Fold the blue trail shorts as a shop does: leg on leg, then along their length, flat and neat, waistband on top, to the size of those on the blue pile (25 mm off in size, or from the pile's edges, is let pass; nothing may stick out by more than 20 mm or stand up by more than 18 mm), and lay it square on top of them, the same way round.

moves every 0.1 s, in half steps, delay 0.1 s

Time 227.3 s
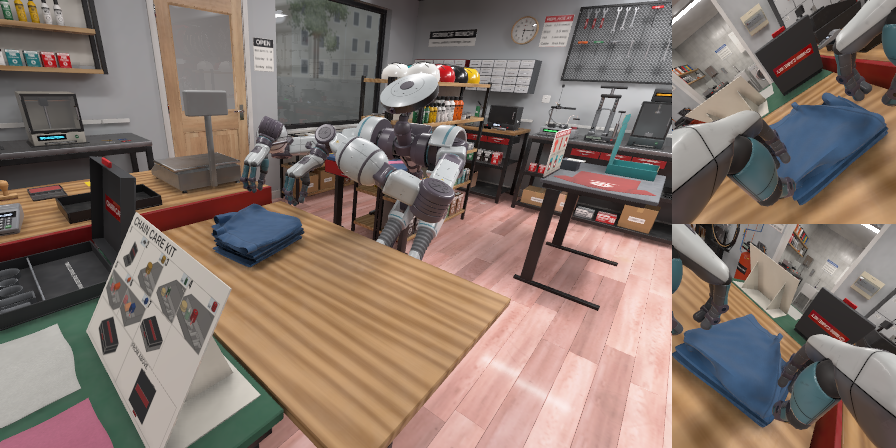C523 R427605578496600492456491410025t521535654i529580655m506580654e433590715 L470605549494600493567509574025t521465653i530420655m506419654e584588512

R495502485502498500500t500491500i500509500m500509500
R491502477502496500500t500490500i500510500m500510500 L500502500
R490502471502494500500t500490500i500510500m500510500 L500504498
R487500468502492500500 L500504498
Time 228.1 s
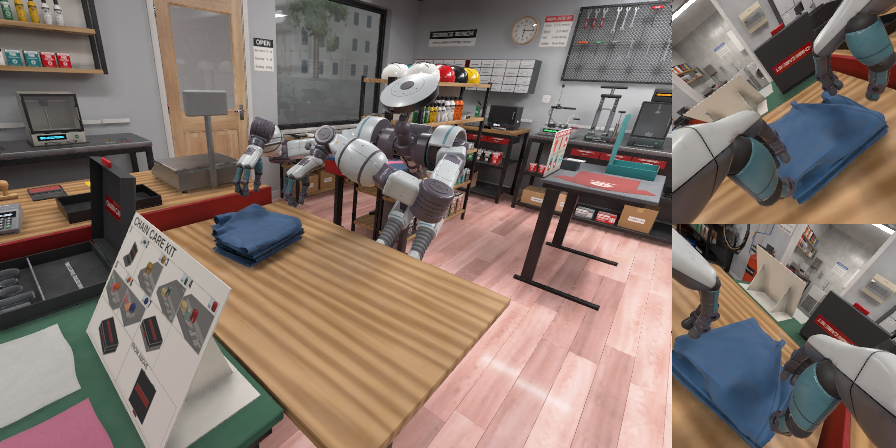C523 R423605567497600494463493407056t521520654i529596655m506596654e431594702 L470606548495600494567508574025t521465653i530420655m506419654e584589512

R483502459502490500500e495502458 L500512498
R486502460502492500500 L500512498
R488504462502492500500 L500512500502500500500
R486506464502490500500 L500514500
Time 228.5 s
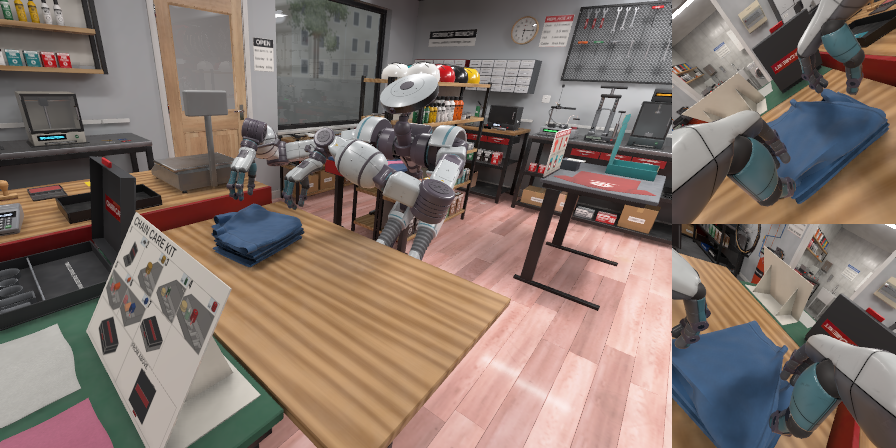C523 R420606558499600496470496405056t521520654i529596655m506596654e430595692 L470608548495600494567508574025t521465653i530420655m506419654e584589512

R486506462502490500500 L498514498
R488508462502492500500 L498514498502500500500
R488516460502494502500 L500518500
R488524460502494502500 L500522500502500498500
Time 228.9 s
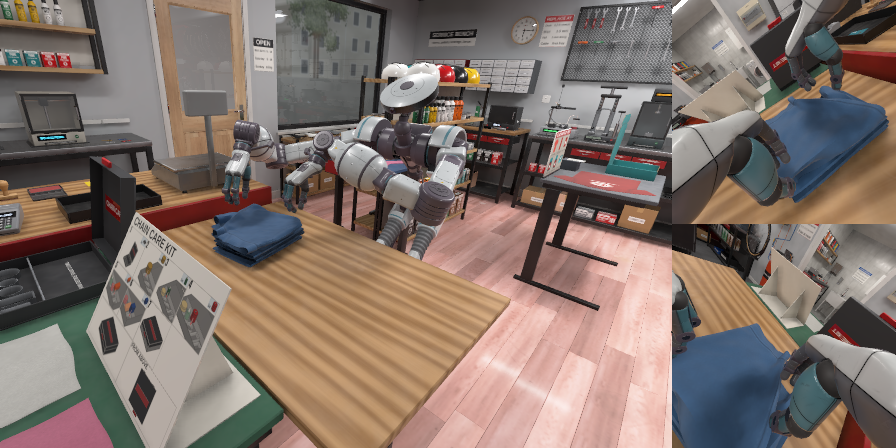C523 R417607550500600498476498403056t521520654i529596655m506596654e430596682 L470612548496600495567506574025t521465653i530420655m506419654e585591512

R491530465502492500500 L500524498504500497500
R491534475502492500500 L498526498504500497500
R495536487502496500500 L500526500
R499536496 L500524502
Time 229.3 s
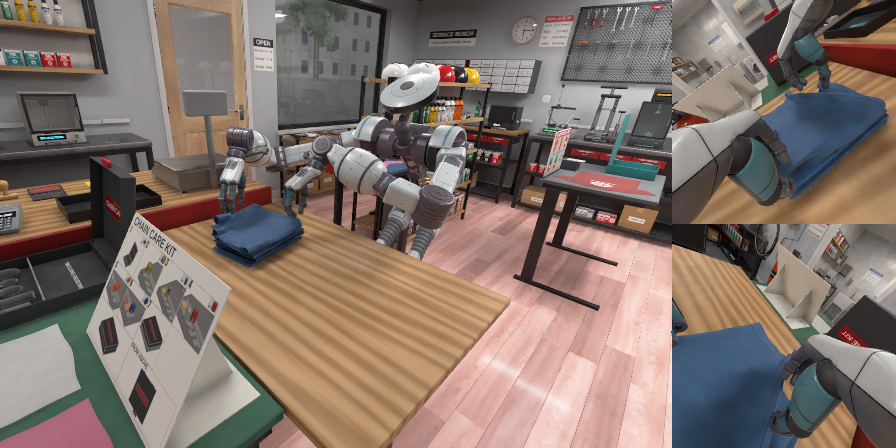C523 R415613543500600500482500402056t521520654i529596655m506596654e431598675 L470617548497600497567504574025t521465653i530420655m506419654e585594512

R498534502 L500522500e506506499
R498532502 L500520500
R498530500 L500516500
R498526500e500502510 L500516500
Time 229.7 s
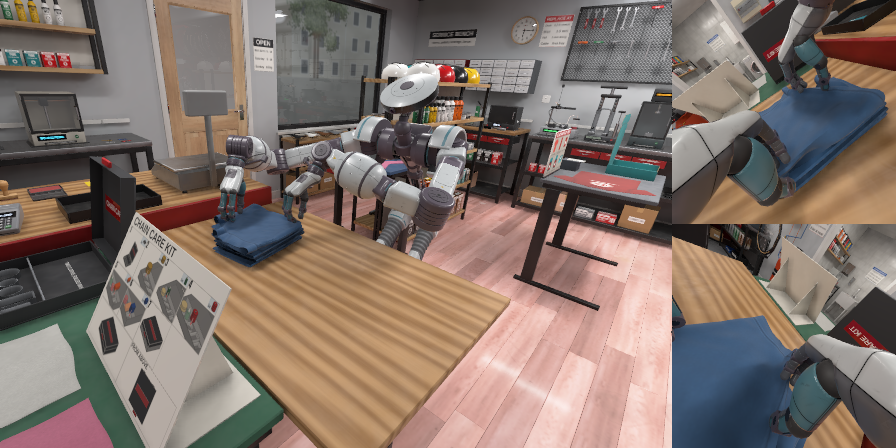C523 R415621543500600500482500402056t521520654i529596655m506596654e432602675 L470621548498600497567504574025t521465653i530420655m506419654e586596512

R498518500e500500508 L500512500i500499500
R498512502 L500508500
R500506500
hold
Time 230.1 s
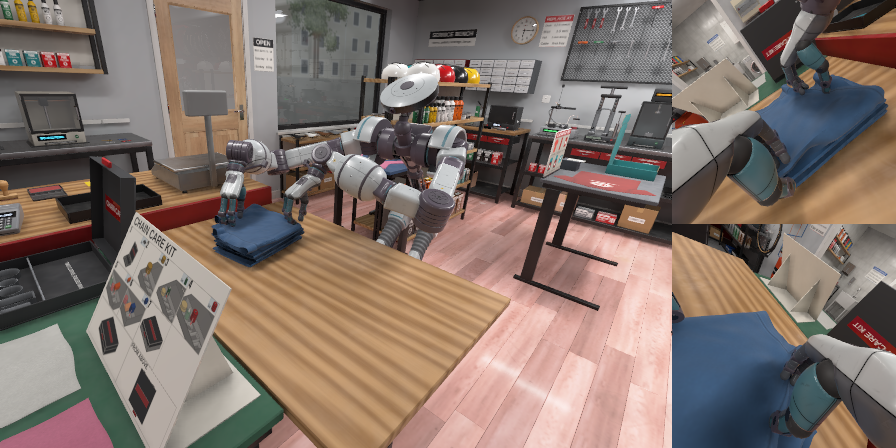C523 R414625543500600500482500402056t521520654i529596655m506596654e432602677 L470624548497600497567504574024t521465653i530420655m506420654e586598512

hold
Rt501499499 Lm500499501
Ri501500499 Li501498500
hold
Lm501499501
R500504498
hold
Rt500500501i500500501 Li500498501m500499500
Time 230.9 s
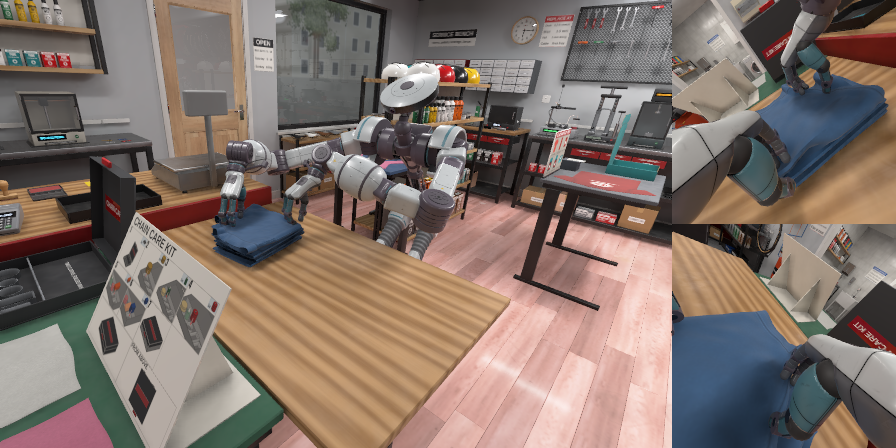C523 R414625543500600500482500402056t522519653i530596654m506596654e432602677 L470624548497600497567504574025t521465653i530420654m506420655e587598512

R498502500
Li499498501
R500498500 L498500500m499499500
R500494500i499500500 L498494500
R500484500 L500482500i500499500
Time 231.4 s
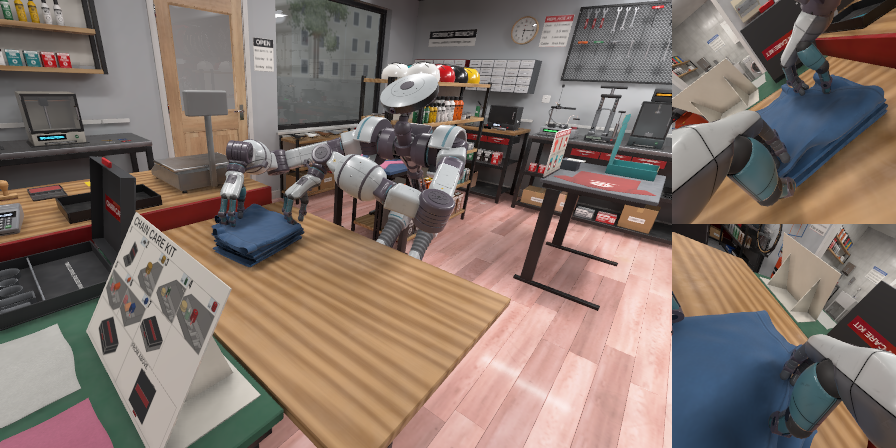C523 R414625543500600500482500402056t522520653i530596655m506596654e432602677 L470623548497600497567504574025t521465653i529419655m506419654e586598512

R500472500 L500470500498500500500
R500464500 L500462500
R500462500 L500460502498500502500i500501500
R500462500 L500462502498500502500m500501500e497476496
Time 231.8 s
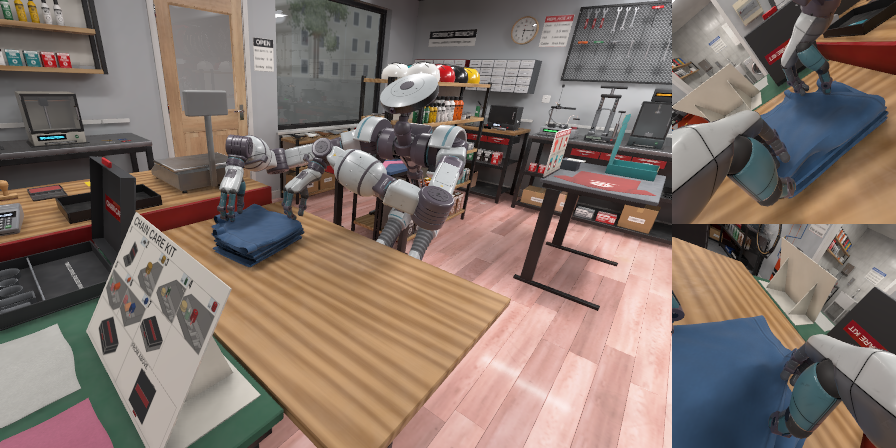C523 R414619543500600500482500402056t522520653i529596655m506596654e432601676 L470617548497600496567505574026t521465653i530418655m505419654e585595512

R500462500 L502466502496500503500
R496462503 L502470500
R493464506500502500500 L502474502
R487466507500504500500 L500474502498500500500
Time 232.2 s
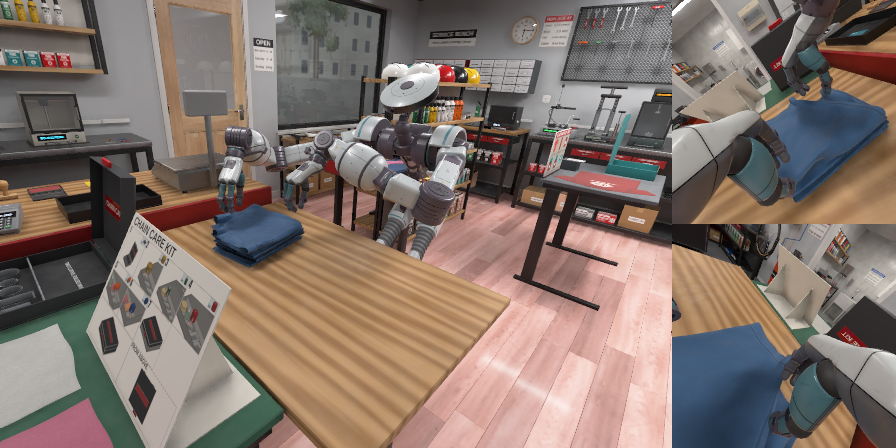C523 R414611543500600500482500402056t522520653i529596655m506596654e431597674 L470610548495600495567507574025t521465653i530419655m505420654e585591512

R484468509500504500500 L501476504
R486474511 L503482504498500502500
R489484508500502500500 L502490502
R493492504 L502496500
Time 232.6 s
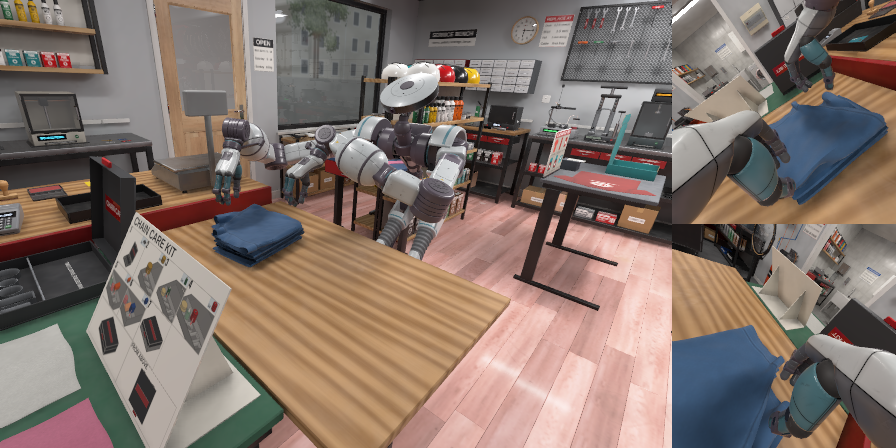C523 R411605545500600500480500402056t522520653i529596655m506596654e430595674 L470605549494600493567509574025t521465653i530419655m505420654e584588512

L500498500
hold
hold
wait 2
R500498502
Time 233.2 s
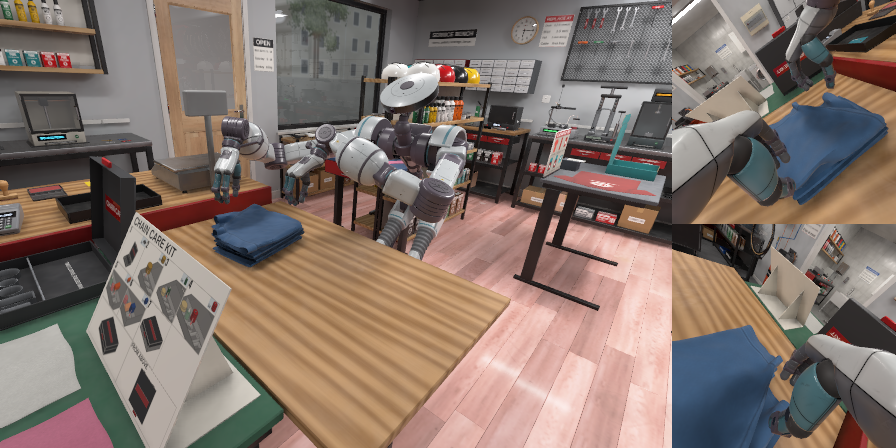C523 R410604545500600500479500402056t522520653i529596655m506596654e430594674 L471605549494600493566509574025t521465653i530419655m505420654e584588512

hold
R500498500
hold
hold
Re497490507
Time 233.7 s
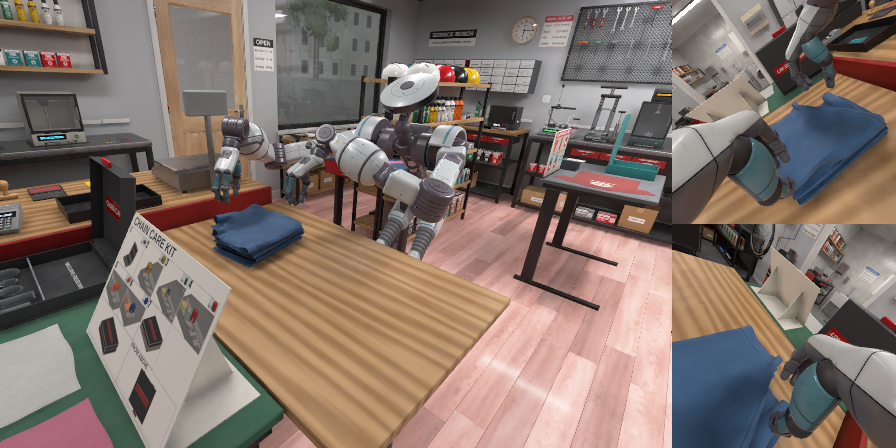C523 R410604545500600500479500402056t522520653i529596655m506596654e430594674 L471605549494600493566509574025t521465653i530419655m505420654e584588512

Re494474511
Re492460520
R502500500500500500500e492456520
Re493458518
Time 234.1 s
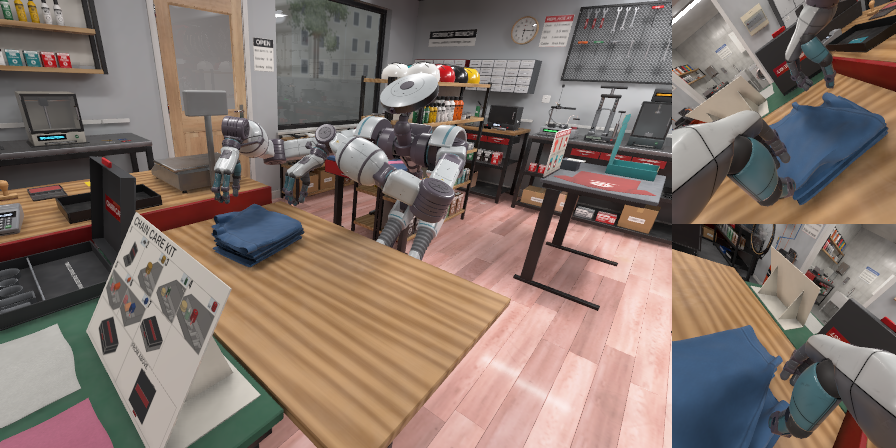C523 R410604545500600500479500402056t522520653i529596655m506596654e429589676 L471605549494600493566509574025t521465653i530419655m505420654e584588512

Re495458515
Re495454517
Re496452519
Re497454517
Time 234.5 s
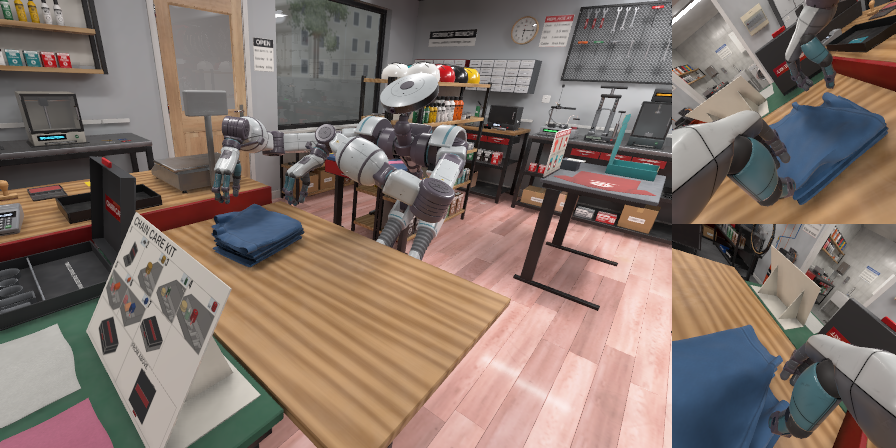C523 R410604545499600501479500402056t522520653i529596655m506596654e428579680 L471605549494600493566509574025t521465653i530419655m505420654e584588512

R500500500e498458513
Re500458508
Re500462510
Le504494497
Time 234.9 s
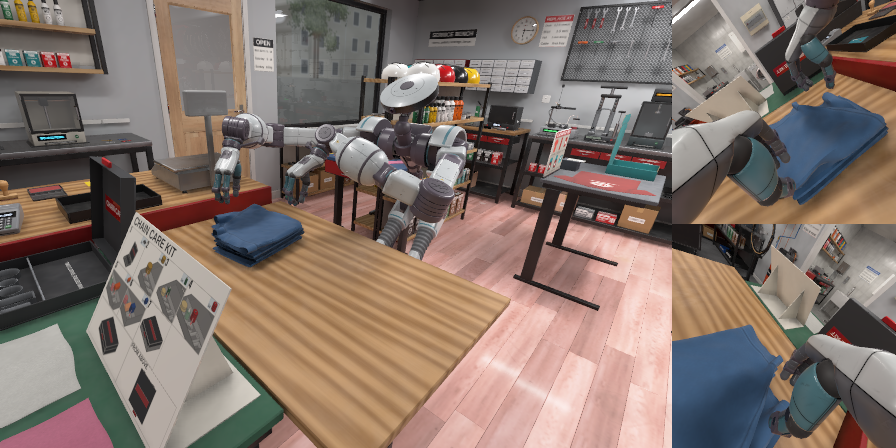C523 R410604545500600500479500402056t522520653i529596655m506596654e427570682 L471605549494600493566509574025t521465653i530419655m505420654e584588512

hold
R500498500
hold
hold
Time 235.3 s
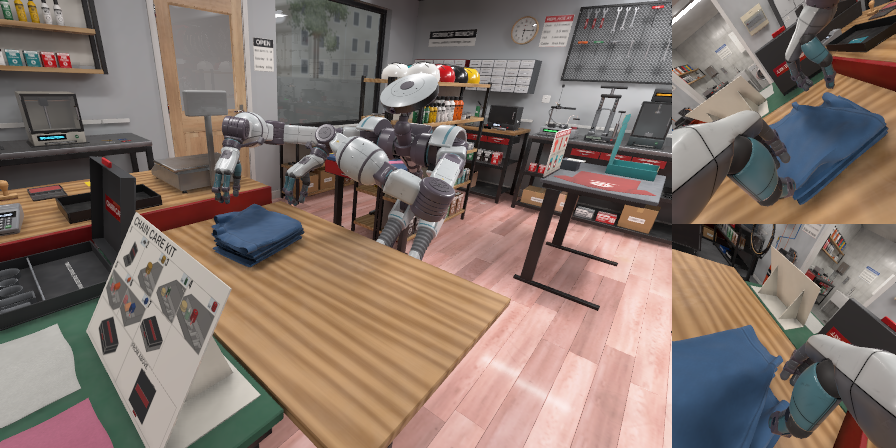C523 R410604545500600500479500402056t522520653i529596655m506596654e428567683 L471605549494600493567509574025t521465653i530419655m505420654e584587512

R501500496t500501500i501498500m500499500 L496500503
R502500489500502500500t500505500i501495500m500495500 L491500506
R502500481t500508500i500492500m500492500 L486500509
R503502475500504500500t500511500i500490500m500490500 L480502512502498498500
R504502469500506500500t500511500m500490500 L473502516
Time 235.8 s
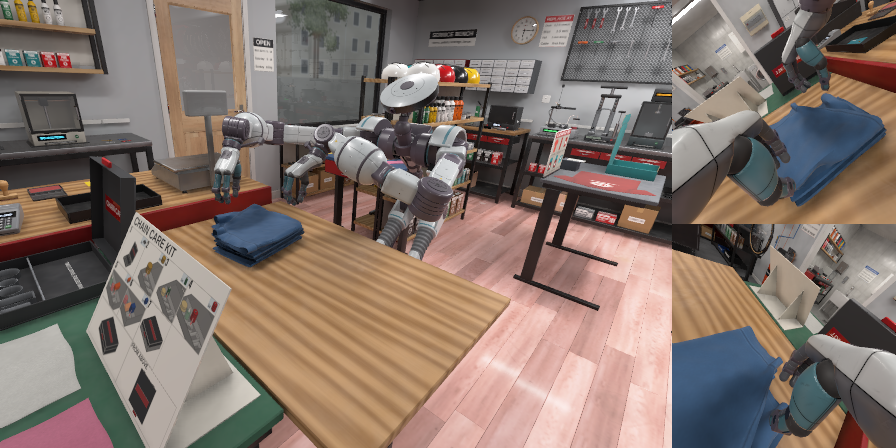C523 R411603543500600500478500402047t522524654i530591655m506592654e428567681 L469605550494600493566509574025t521465653i530419655m505420654e582587512

R503502465500506500500t500504500i500494500m500495500 L468502521500498500500e465492517
R504502460500506500500t500504500i500495500m500496500 L464504522500496500500e464476515
R504504458500506500500t500502499i500497499m500499499 L464506524502496500500e466456513
R504504458500508500500t500508498i500495498m500497499 L466508523502496500500e473452510
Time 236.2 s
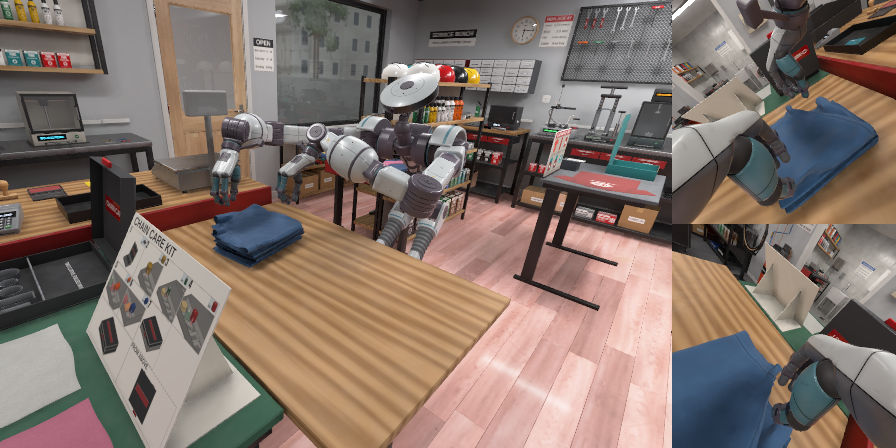C523 R411604536500600501474501403030t522532654i530582655m506583655e428566674 L462605554495600494565508576025t521465653i530419655m505420654e575585516

R502504461498508502500t500502500i500499500m500499500 L468506521502496500500e474454512
R503506465498508502500t500504499i500497500m500499500 L469508519502496500500e474474513
R499508467500506500500t501509498i500494499m500497499 L471510518
R497510468500506500500t500498500i500502500m500500501 L473512518502496500500
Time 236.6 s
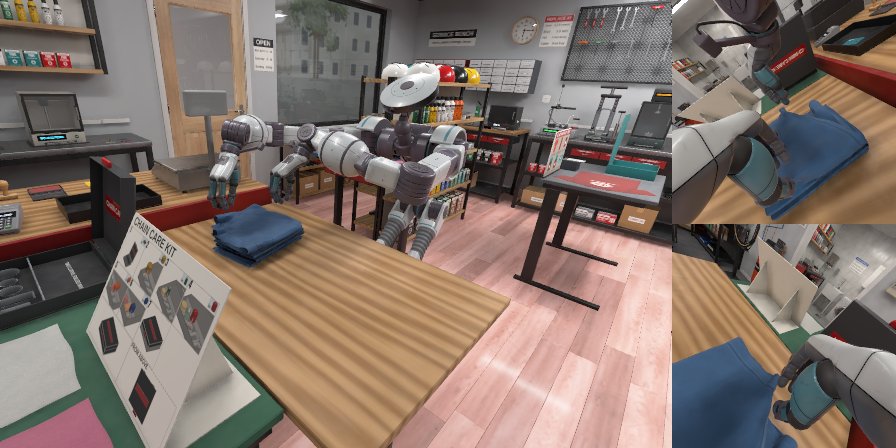C523 R412605527500600500468500405022t522537653i530579654m506581654e429566666 L455607559497600495563506578025t521465653i530419655m505420654e568576519

R496514470500506500500i500504501m500501501 L475516517
R496524472498506500500 L475522515500496500500
R495532475 L477528517500496500500
R498538478500504500500t500499501e504508481 L480532514502496500500
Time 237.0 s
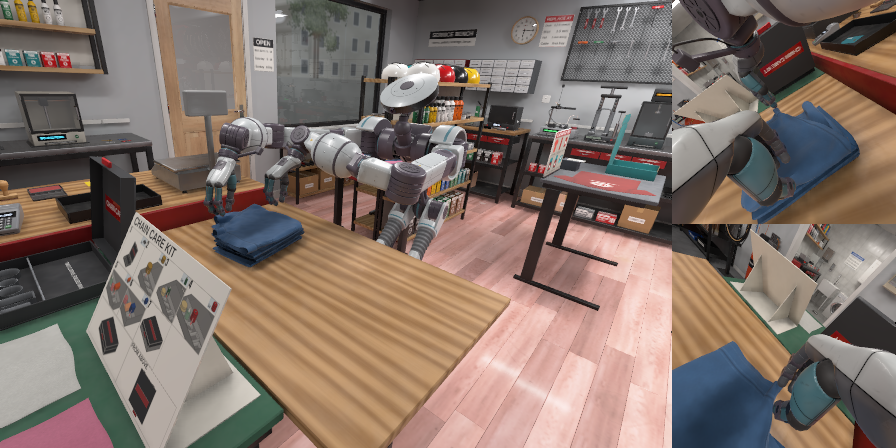C523 R411608521500600500464500407024t522536653i530580655m506581655e430567659 L449611562497600496561505579025t521465653i530419655m505420654e562578523

R497540484 L486534509
R496538493 L495532503500498500500e495510505
R498540498 L500528500
R496536503 L500524500500500500500
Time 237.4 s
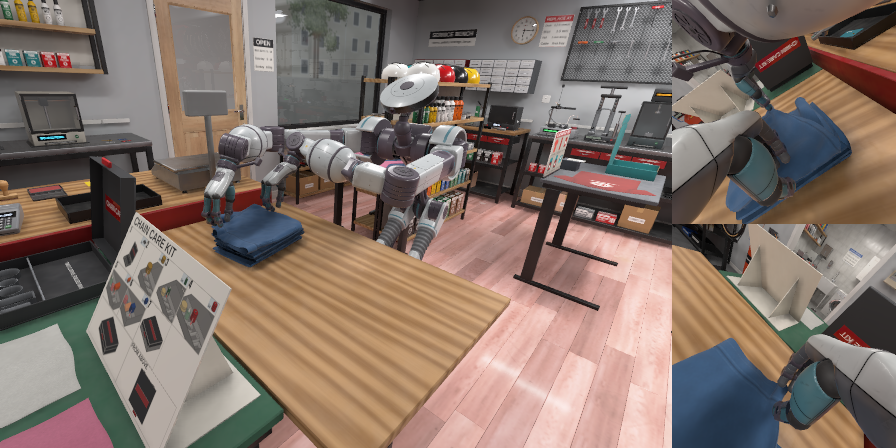C523 R411617517500600501463501407025t521535653i530580655m506581655e431570656 L446618564498600497559504581025t521465653i530419655m505420654e559581525

R495534505 L500524500
R495528505 L500520500
R495524505 L500516500
R496518503 L500514500m500499500
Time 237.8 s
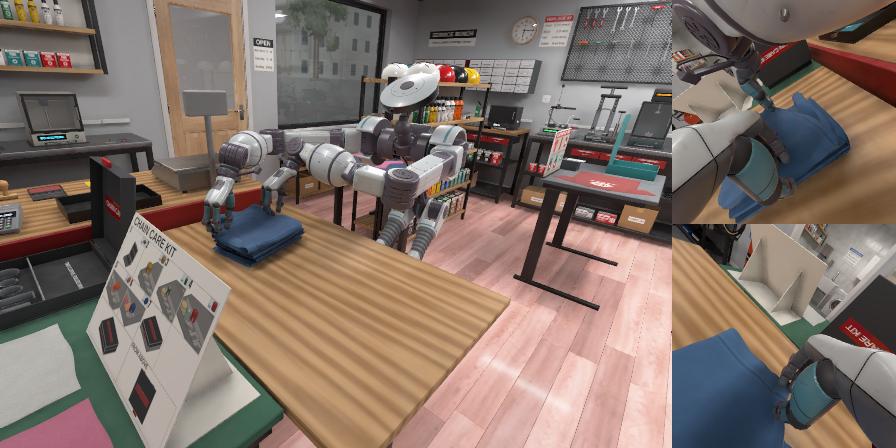C523 R410624518500600500463500407025t522535653i530580655m506581655e431573657 L446622564498600497559504581025t521465653i529419655m506420654e560584525

R496512501 L500510500i501500500
hold
R496506501
Lm501498501
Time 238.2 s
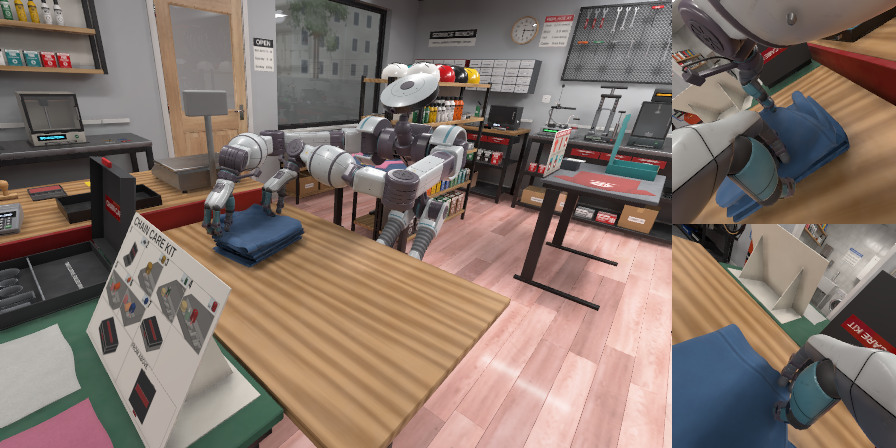C523 R409626519500600500463500407025t522535654i530580655m506580654e431574657 L446623565498600497559504581024t521465653i530420655m506420654e560585525

Li500499500
Rt499500499 L500506498
hold
Lm500497502
Lm499497502
Rt499498500i500502500m500503500
R498502500t499494501i500507500m500508501 L498502498
R498498500t499492501i499509500m500509501 L498500498
R498488500i499509500m500508500 L500494498
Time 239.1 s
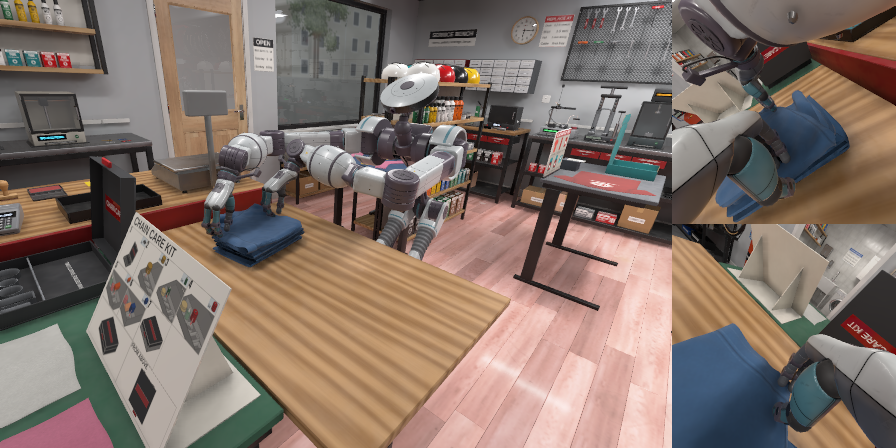C523 R409626519500600500463500407029t521534653i530582654m506583654e431574657 L446623565498600497559504581025t521465653i530420654m506420654e560585525

R498478500t500495500m500503500e500484498 L500488498i499499500
R500470500i500502500m500499500e500480500 L500482498502502500500
R500466502t501502500i501501500m500500499 L502478500
R501468504500502500500t501508499i501498500m500499499 L504478499500502500500m500499500
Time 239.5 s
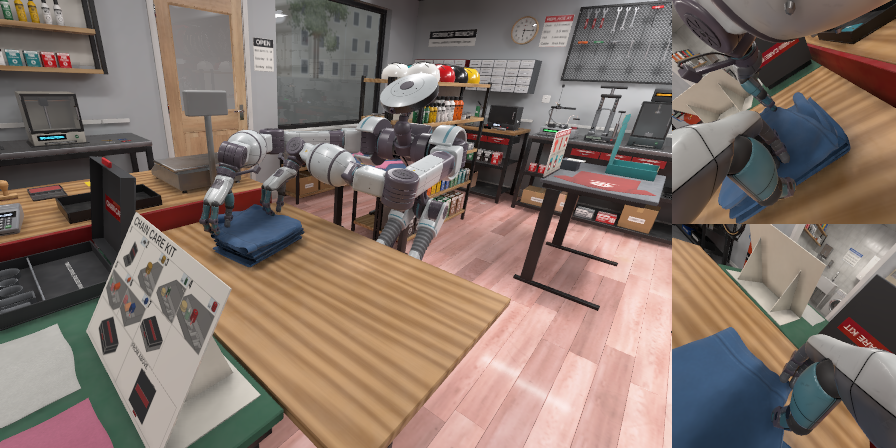C523 R409622519500600500463500407043t520527653i529590654m506590655e431572657 L446621564498600497559504581026t521465653i529419655m506418655e560584525

R499468504t502514498i500494499m500497499 L504480497i501501500m500501499
R497472513500504500500t500499500i500498500m500498500 L505482495500504500500m500502499
R493478524500506500500t500498500m500501500 L509486492e512486489
R491482537500508500500t499493501i500500501m500500501 L514488489500504500500
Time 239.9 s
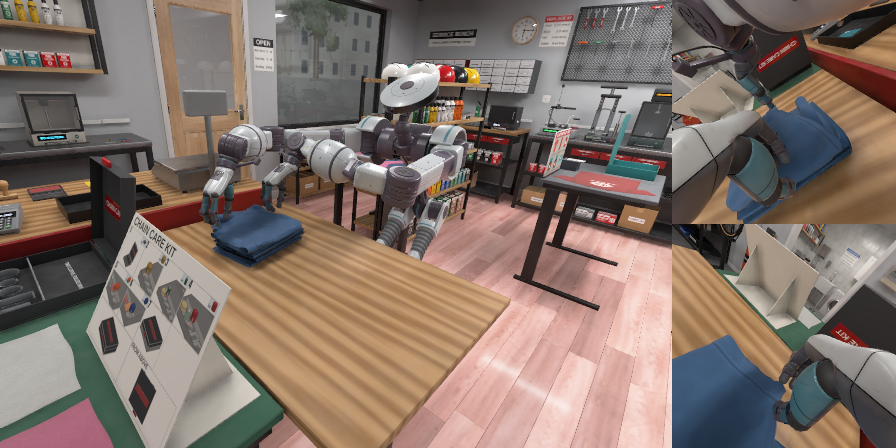C523 R409615520500600500461500408030t522536652i530587654m506587654e430569659 L447617564498600497561503579025t521465653i530419654m506418655e561582524

R493484544500508500500 L518490488500504500500
R490488549500510500500 L520492488500504500500
R490492549500510500500e494490548 L520496486500506500500
R492498549502508500500 L520500486500506500500
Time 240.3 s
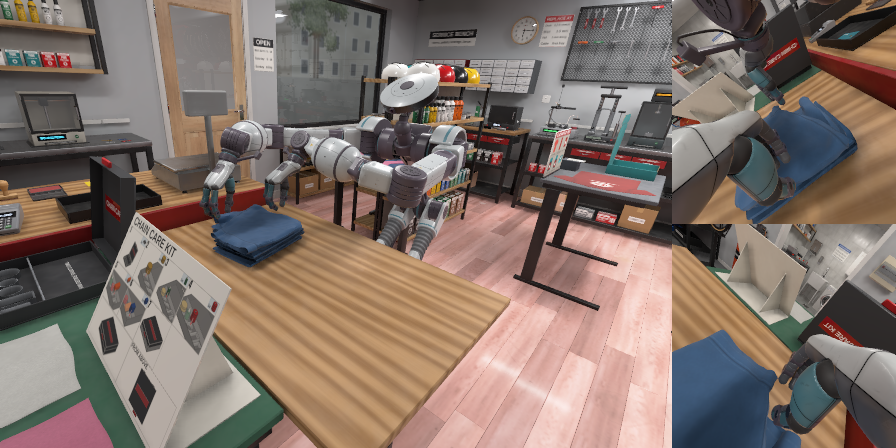C523 R407612529500600500455500411037t521530653i530587655m506587655e429568667 L451614561498600497563504578025t521465653i530420654m506419655e565580521

R494502550502508500500 L521504483500506500500
R496508550500510500500 L520506486500506500500
R494512548500510500500 L519510484502506498500
R494514542502508498500 L516510487502506498500
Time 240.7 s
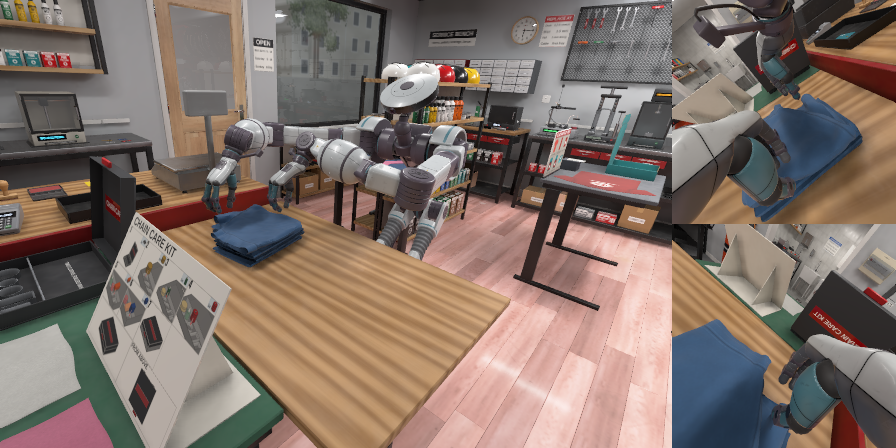C523 R405612540499600500449500414037t521530653i530587655m506587655e428568678 L455615558497600497566504575025t521465653i530420654m506419655e570581518

R496516531502508498500 L512512489500506500500e524502487
R498522519500506500500 L509516492
R498528509 L505518495
R496534503 L502522500
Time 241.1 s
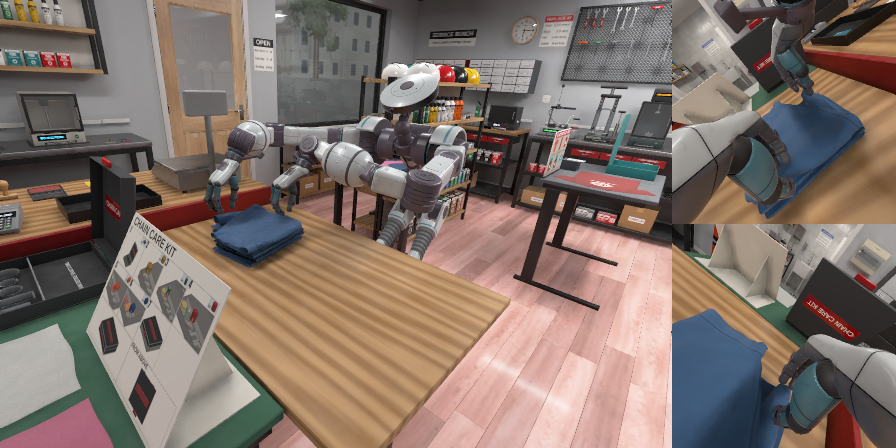C523 R404615547500600500444500417037t521530653i530587655m506587655e427569684 L458618556498600497569504572025t521465653i530420654m506419655e575582515

R496536501 L500522500
R498534500e500504500 L500520500
R500528500 L500516500
R500520500 L502512500
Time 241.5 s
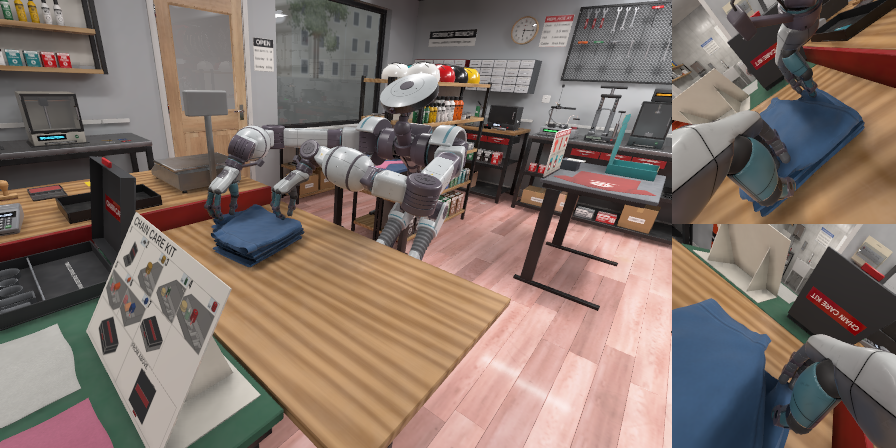C523 R404623548500600500444500417037t521530653i530587655m506587655e427571685 L458622555498600497569503572024t521465653i530420654m506420654e576585515

R500516500 L500512498
Lm500499500
R500506500 L500506500i499499500
Lm500498501
